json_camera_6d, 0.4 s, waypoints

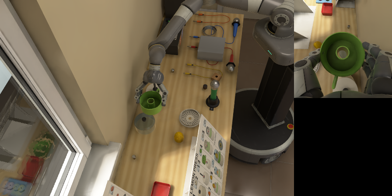R 22 13 1675, -10 95 28, -96 -17 22, 118, tips 0 -73 176, 30 64 178, 0 68 178, -30 64 178. Base. Camera 1595, -11 -57 -82
{"arm": {"position": [0.022, 0.013, 1.675], "rotation": [-0.262, 0.245, -0.933, -0.959, -0.170, 0.225], "gripper": 0.118, "thumb": [0.000, -0.073, 0.176], "index": [0.030, 0.064, 0.178], "middle": [0.000, 0.068, 0.178], "ring": [-0.030, 0.064, 0.178]}, "base": [0.000, 0.000, 0.000]}

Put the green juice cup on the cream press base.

{"arm": {"position": [0.032, -0.120, 1.753], "rotation": [-0.235, 0.245, -0.941, -0.969, -0.130, 0.208], "gripper": 0.103, "thumb": [0.000, -0.042, 0.176], "index": [0.030, 0.045, 0.178], "middle": [0.000, 0.051, 0.179], "ring": [-0.030, 0.045, 0.178]}, "base": [0.000, 0.000, 0.000]}
